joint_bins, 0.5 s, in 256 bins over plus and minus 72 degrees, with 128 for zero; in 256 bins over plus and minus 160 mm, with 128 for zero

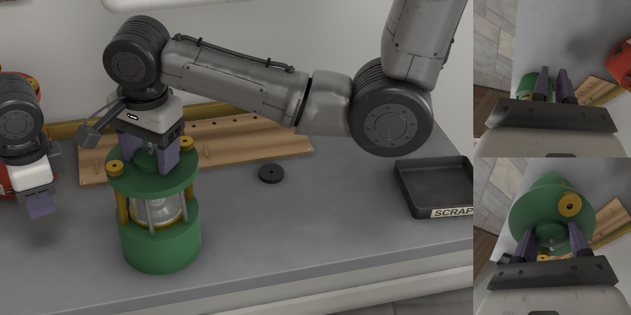R joints -4 -4 -67 100 -6 -103 108, 154 119 191, 0 0 -100, 67 74 0, 54. L joints 11 61 -84 119 18 -59 0, 151 290 131, 1 0 -100, 98 21 1, 16. Torso joints 645. Base. Camera -558 140 786, 74 -16 -65, -21 -98 0

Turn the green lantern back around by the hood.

128 127 128 130 128 125 128 119 128 128 128 128 128 128 128 45 128 128 128 128
